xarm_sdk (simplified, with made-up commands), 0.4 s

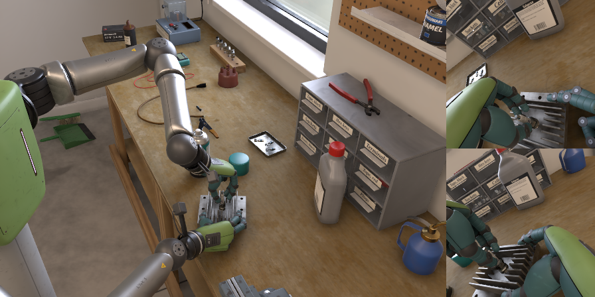R 539 171 35, -11 91 -40, 99 12 1, 79, tips 15 1 125, 23 95 126, 7 95 126, -10 43 56, -22 42 51. L 536 214 67, 1 -1 -100, -72 -70 0, 16, tips 15 -31 125, 24 -63 126, 6 -63 126, -10 -40 66, -22 -39 59. Camera 682 -644 887, -13 79 -60, 99 16 -1
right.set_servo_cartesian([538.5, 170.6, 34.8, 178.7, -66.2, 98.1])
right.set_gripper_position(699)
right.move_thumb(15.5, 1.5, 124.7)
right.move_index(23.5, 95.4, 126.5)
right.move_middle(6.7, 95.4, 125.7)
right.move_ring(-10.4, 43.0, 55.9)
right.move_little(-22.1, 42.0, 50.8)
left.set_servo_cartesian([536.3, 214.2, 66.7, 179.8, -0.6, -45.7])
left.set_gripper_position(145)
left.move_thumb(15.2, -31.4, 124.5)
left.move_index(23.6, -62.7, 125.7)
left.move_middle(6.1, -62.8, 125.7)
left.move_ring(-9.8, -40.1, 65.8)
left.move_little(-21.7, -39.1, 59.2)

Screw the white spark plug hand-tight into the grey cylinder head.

right.set_servo_cartesian([538.8, 170.4, 34.2, 179.3, -66.2, 97.5])
right.set_gripper_position(565)
right.move_thumb(16.0, 12.7, 125.3)
right.move_index(22.9, 89.4, 127.4)
right.move_middle(5.5, 90.4, 125.8)
right.move_ring(-10.8, 42.5, 55.6)
right.move_little(-21.7, 42.0, 50.7)
left.set_servo_cartesian([536.2, 214.7, 65.7, 179.6, 0.3, 4.3])
left.set_gripper_position(146)
left.move_thumb(15.5, -30.7, 124.5)
left.move_index(23.5, -62.9, 125.7)
left.move_middle(6.1, -62.8, 125.6)
left.move_ring(-9.9, -40.2, 65.9)
left.move_little(-21.5, -39.1, 59.3)
